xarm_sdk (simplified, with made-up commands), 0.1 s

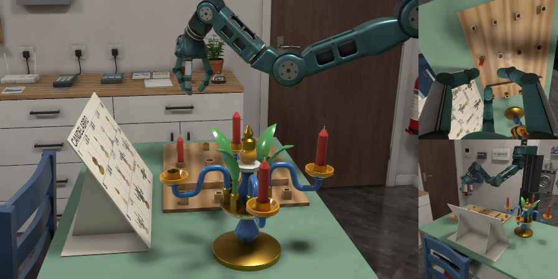R 667 126 256, 4 -4 -100, -98 19 -5, 40, tips 0 -28 152, 24 14 152, -25 14 152. Base. Camera -23 1344 571, 44 -84 -32, -89 -46 -1
arm.set_servo_cartesian([666.6, 125.9, 255.5, -177.3, -1.6, -100.8])
arm.set_gripper_position(230)
arm.move_thumb(0.0, -28.1, 152.2)
arm.move_index(24.3, 14.0, 152.2)
arm.move_middle(-25.0, 14.4, 151.9)
base.move(0.0, 0.0, 0.0)

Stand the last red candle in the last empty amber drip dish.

arm.set_servo_cartesian([680.8, 143.0, 209.4, -178.4, -1.5, -93.8])
arm.set_gripper_position(234)
arm.move_thumb(0.0, -28.5, 152.2)
arm.move_index(24.3, 14.1, 152.2)
arm.move_middle(-25.0, 14.1, 151.9)
